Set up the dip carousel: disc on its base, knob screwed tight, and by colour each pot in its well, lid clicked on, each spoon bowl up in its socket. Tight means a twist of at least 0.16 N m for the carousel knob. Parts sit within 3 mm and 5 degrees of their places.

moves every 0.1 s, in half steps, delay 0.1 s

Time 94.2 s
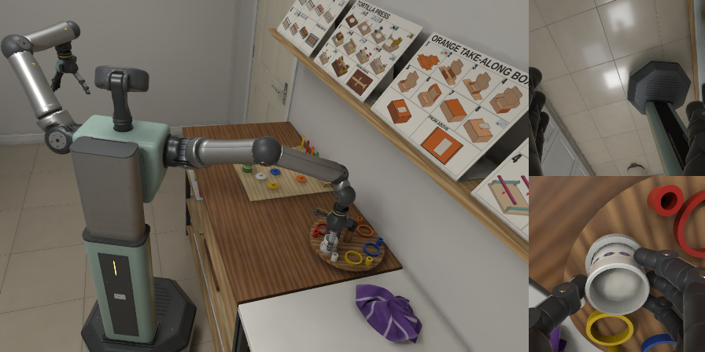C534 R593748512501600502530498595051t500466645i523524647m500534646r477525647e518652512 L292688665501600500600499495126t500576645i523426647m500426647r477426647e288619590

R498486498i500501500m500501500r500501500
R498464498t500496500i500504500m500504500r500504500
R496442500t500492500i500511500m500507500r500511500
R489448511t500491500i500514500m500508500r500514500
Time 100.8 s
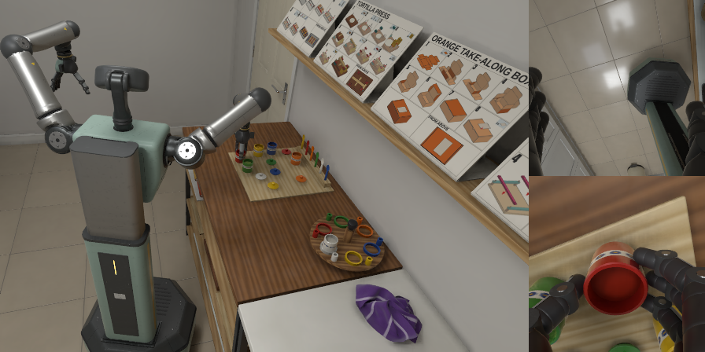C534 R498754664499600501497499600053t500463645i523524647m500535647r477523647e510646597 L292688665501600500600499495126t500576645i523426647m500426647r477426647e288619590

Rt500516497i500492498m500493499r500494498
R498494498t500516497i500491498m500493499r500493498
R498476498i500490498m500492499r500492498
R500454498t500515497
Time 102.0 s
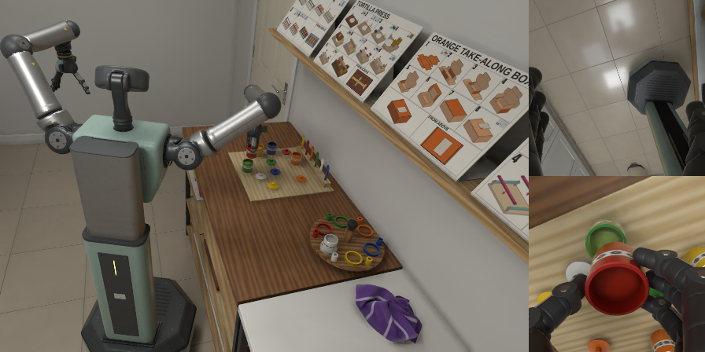C534 R513733644499600502497498600049t500466645i523523647m500533646r477523646e518640573 L292688665501600500600499495126t500576645i523426647m500426647r477426647e288619590

R564498412e511494421
R564496408e499486424
R564498408e495488426
R566496410e494494430
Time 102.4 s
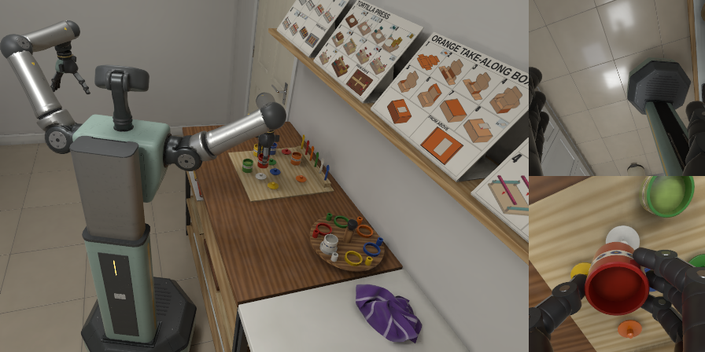C534 R527734625499600502497498600049t500466645i523523647m500533646r477523646e522640554 L292688665501600500600499495126t500576645i523426647m500426647r477426647e288619590

R566498412e490496435
R566498410e486492439
R564496410e483488445
R564496410e483492451
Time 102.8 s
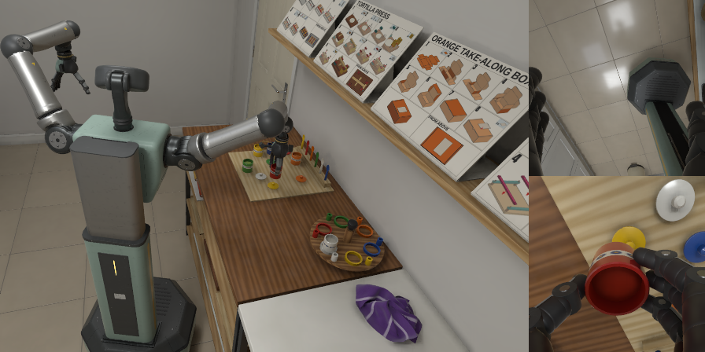C534 R542734606499600502497498600049t500466645i523523647m500533646r477523646e520639537 L292687665501600500600499495126t500576645i523426647m500426647r477426647e288619590

R564496410e486500455
R564496410
R564496412
R564498410
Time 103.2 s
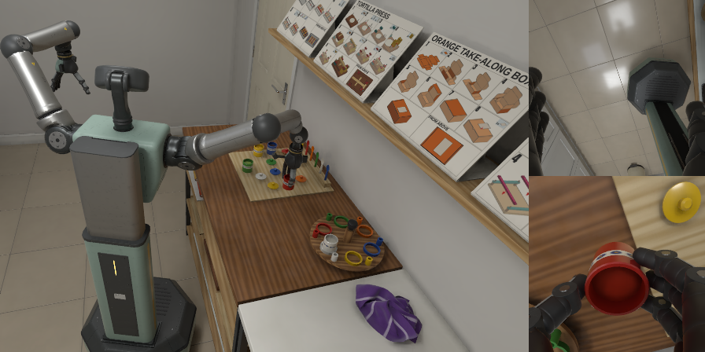C534 R556734586499600502497498600049t500466645i523523647m500533646r477523646e516638526 L292688665501600500600499495126t500576645i523426647m500426647r477426647e288619590

R564496412
R564496410
R564496410
R564498410
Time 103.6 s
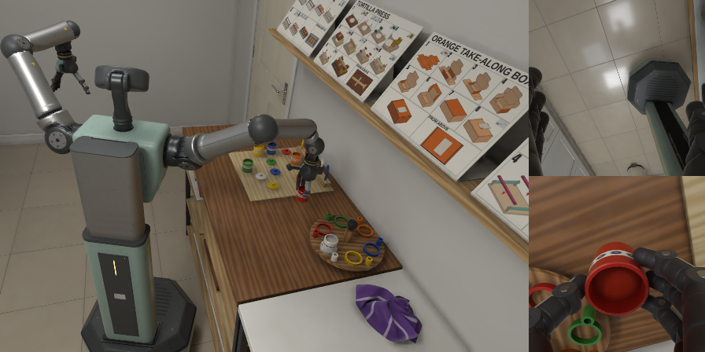C534 R571734567499600502497498600049t500466645i523523647m500533646r477523646e514637521 L292688665501600500600499495126t500576645i523426647m500426647r477426647e288619590

R564498412498500498500
R562498412
R558508414
R553518423
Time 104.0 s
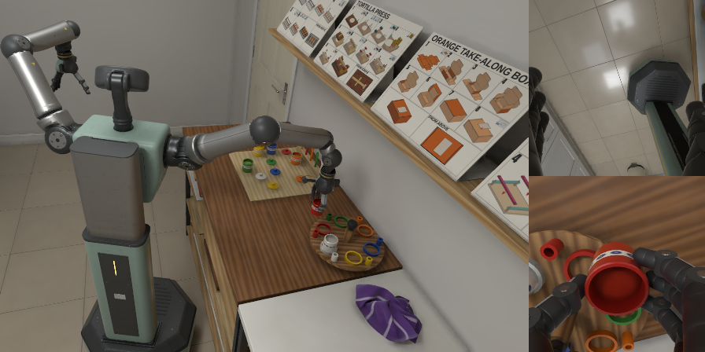C534 R585734547499600502497498600049t500466645i523523647m500533646r477523646e515639522 L292688665501600500600499495126t500576645i523426647m500426647r477426647e288619590

R535530449
R518534474
R503522492
hold
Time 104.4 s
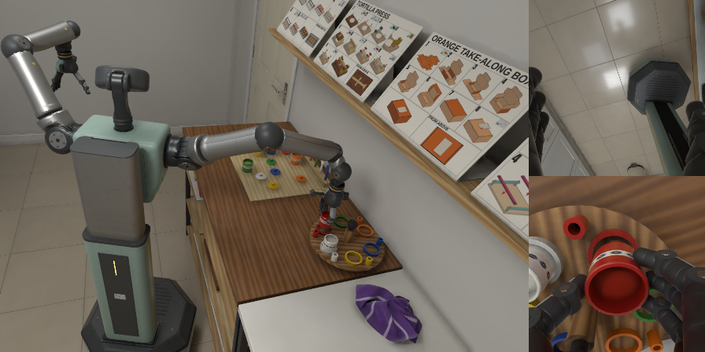C534 R592741538499600502497498600049t500466645i523523647m500533646r477523646e519644523 L292687665500600500600500495126t500576645i523426647m500426647r477426647e288619590

hold
hold
hold
hold
R498498498
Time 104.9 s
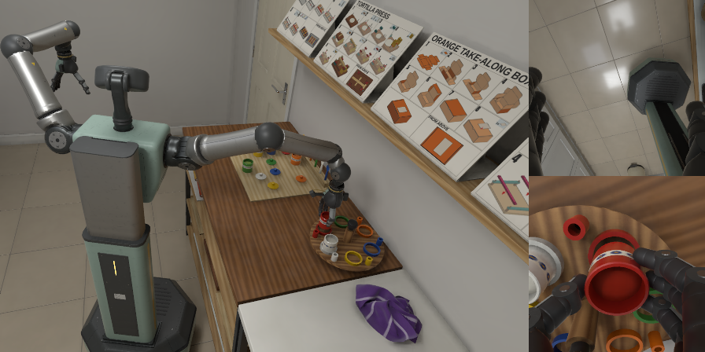C534 R592741538499600501497499600049t500466645i523523647m500533646r477523646e519645523 L292688665501600500600499495126t500576645i523426647m500426647r477426647e288619590

hold
R496496498
hold
hold
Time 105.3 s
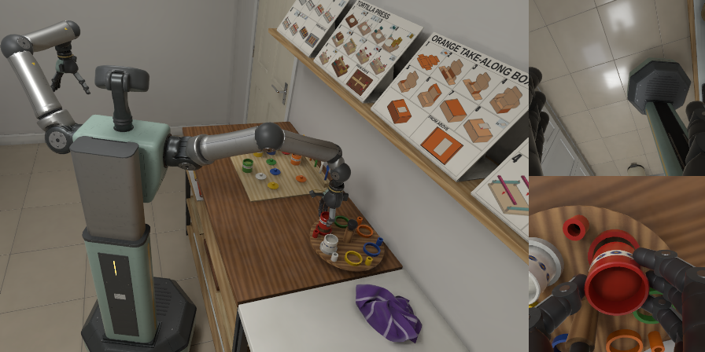C534 R592741538499600501497499600049t500466645i523523647m500533646r477523646e519645522 L292688665500600500600500495126t500576645i523426647m500426647r477426647e288619590

hold
R498500496
R498504496502500502500
R498508496
R500508496500500502500
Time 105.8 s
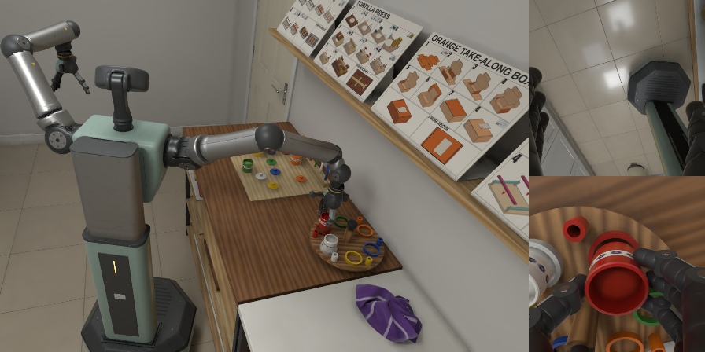C534 R592742538499600502497498600049t500466645i523523647m500533646r477523646e519645522 L292688665501600500600499495126t500576645i523426647m500426647r477426647e288619590

R498508496
R498508498
R498506498
R498506498
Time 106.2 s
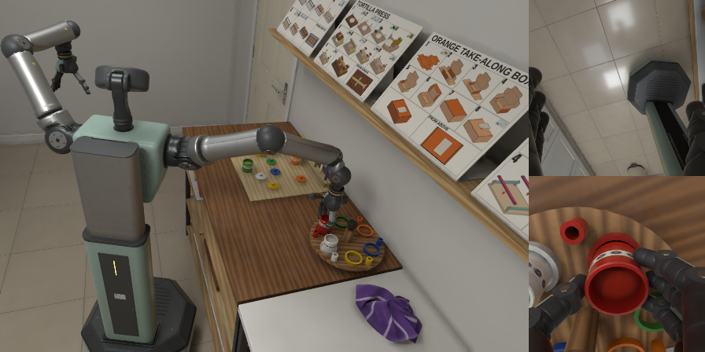C534 R592745538498600502497498600049t500466645i523523647m500533646r477523646e520647523 L292688665500600500600500495126t500576645i523426647m500426647r477426647e288619590

R498508498
R498508498
R498508498
R498506498
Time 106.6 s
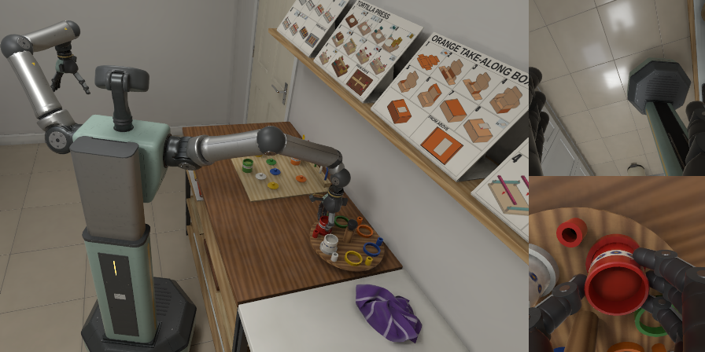C534 R592747538498600502497498600049t500466645i523523647m500533646r477523646e521648522 L292688665501600500600499495126t500576645i523426647m500426647r477426647e288619590

hold
hold
R493498489500490500500t500520494i500488496m500490498r500490497
R488498477500478500500t500522494i500487496m500489498r500489497
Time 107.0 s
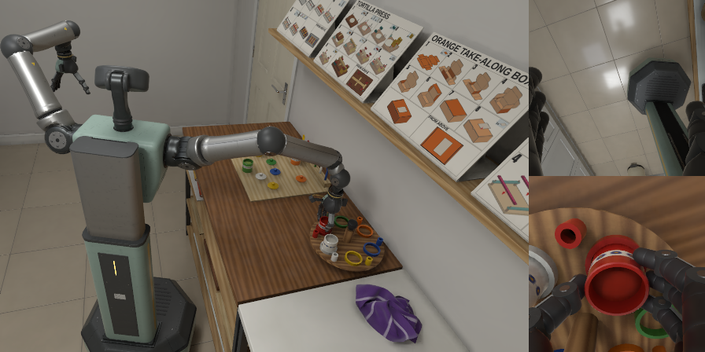C534 R592748538498600502496498600049t500466645i523523647m500533646r477523646e521648522 L292688665501600500600499495126t500576645i523426647m500426647r477426647e288619590

R487498469500468500500
R487498463500464500500
R488498459500462500500
R492498459500462500500
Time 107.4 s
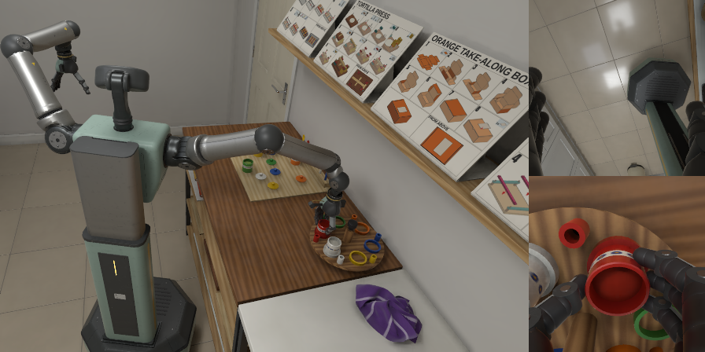C534 R589748532497600502472497596048t500467644i523523647m500533646r477523646e519646521 L292688665501600500600499495126t500576645i523426647m500426647r477426647e288619590

R494498458498462500500
R496498458498462498500
R500498460500462498500
R502498458500460500500
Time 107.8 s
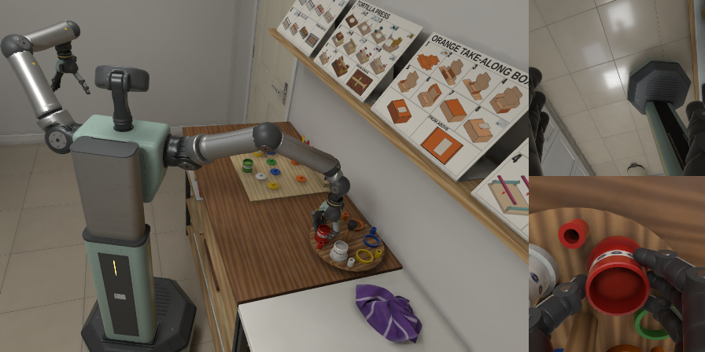C534 R589748524497600501445497584048t500467644i523523647m500533646r477523646e518643520 L292688665501600500600499495126t500576645i523426647m500426647r477426647e288619590

R506500459498462500500
R508500459498462500500
R510498461498462500500
R512498461498462500500
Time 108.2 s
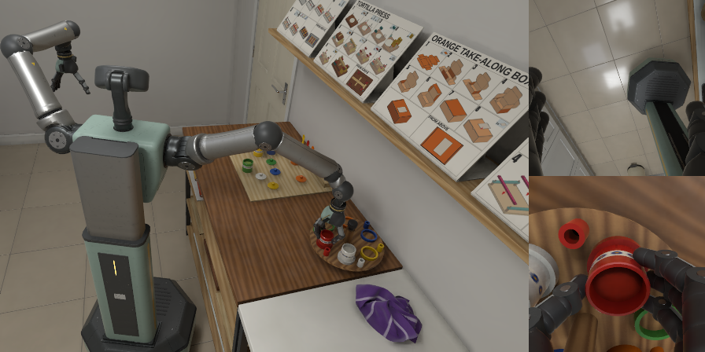C534 R591748517496600501423497564048t500467644i523523647m500533646r477523646e518643522 L292688665501600500600499495126t500576645i523426647m500426647r477426647e288619590

R515500464500462500500
R517500464500462500500
R517498468500466498500
R516500474498474498500
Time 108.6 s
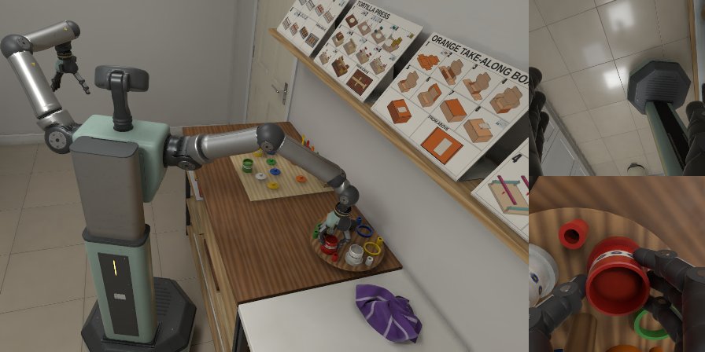C534 R594748510496600500408496540048t500467644i523523647m500533646r477523646e520646524 L292688665501600500600499495126t500576645i523426647m500426647r477426647e288619590

R507500485498484500500
hold
hold
Rt500516496i500490497m500491499r500491498
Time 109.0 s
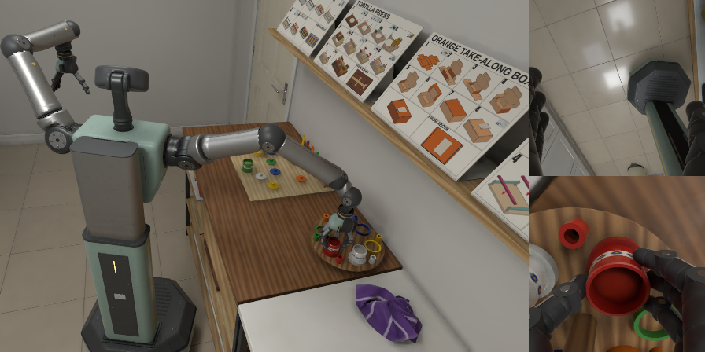C534 R596748508496600499405496531048t500467644i523523647m500533646r477523646e522647525 L292688665501600500600499495126t500576645i523426647m500426647r477426647e288619590

R497498494t500505499i500497499m500497499r500497499
Rt500499500i500501500m500501500r500501500
hold
R498494496i500501500m500501500r500501500
R500484496t500499500i500501500
R500462496t500497500i500503500m500503500r500502500
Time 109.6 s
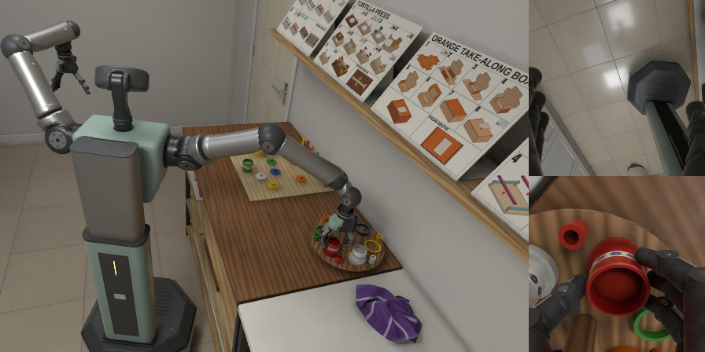C534 R595747508496600499405496531052t500465645i523525647m500535646r477525646e521647525 L292688665501600500600499495126t500576645i523426647m500426647r477426647e288619590

R496442500t500493500i500509500m500506500r500509500
R487448513t500490500i500514500m500509500r500518500
R479466528t500499500i500506499m500501500r500508500
R465478553t500499500i500505499m500501500r500504500
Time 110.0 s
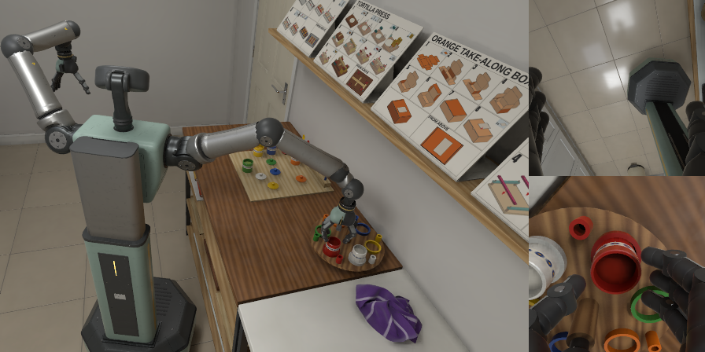C534 R595738509496600499405497531062t500460645i523533647m500540647r477534647e519641527 L292688665500600500600500495126t500576645i523426647m500426647r477426647e288619590

R451484575t500497500i500505500m500503500r500503500
R442490586502500500500i500506500r500504500
R438494588t500498500m500502500
R438496588m500499500
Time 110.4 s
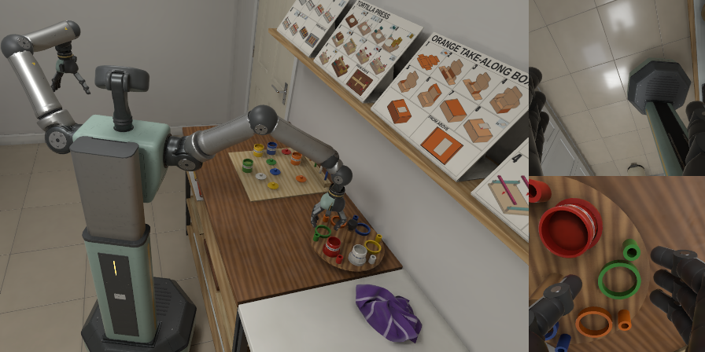C534 R585735524496600499405497531068t500457645i523540647m500543647r477540647e511631528 L292688665500600500600500495126t500576645i523426647m500426647r477426647e288619590

R440498590
R440498590
R440498588
R440498588
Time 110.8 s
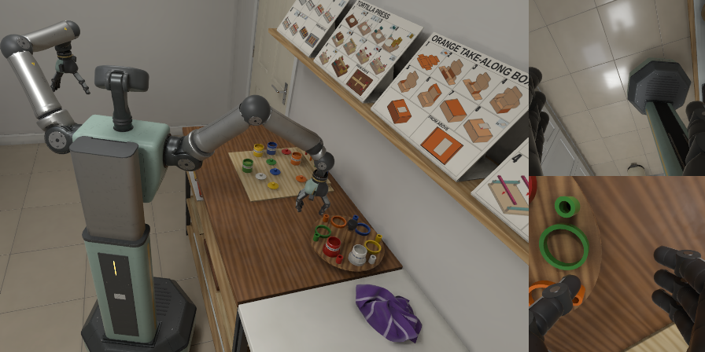C534 R572735545497600499405497531068t500457645i523541646m500542647r477541647e505624530 L292688665500600500600500495126t500576645i523426647m500426647r477426647e288619590

R440500590502500500500e495500488
R438500590e509518471
R438498590e525534468
R440498588e536544475
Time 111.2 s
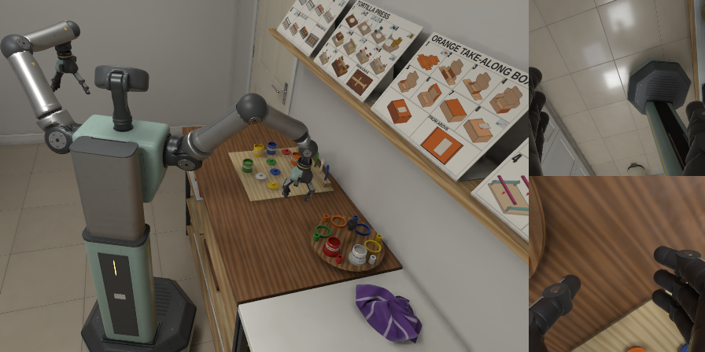C534 R559735565497600499405497531068t500457645i523541646m500542647r477541647e504624527 L292688665501600500600499495126t500576645i523426647m500426647r477426647e288619590

R440500590e543550488
R440498590e539538512
R440498590
R438500590
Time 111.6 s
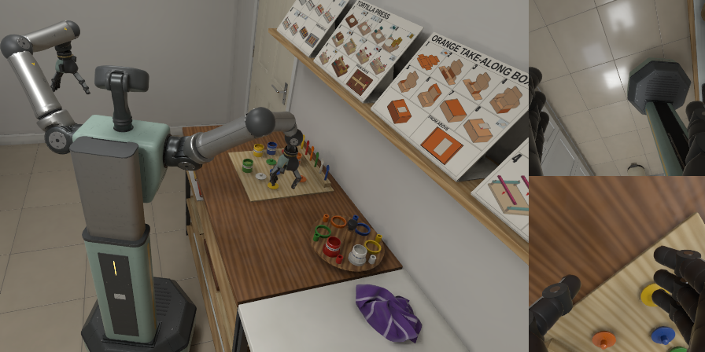C534 R547735585497600500405497531068t500457645i523541646m500542647r477541647e512633525 L292688665501600500600500495126t500576645i523426647m500426647r477426647e288619590

R438500590
R440498588502502500500
R440498590
R440498590
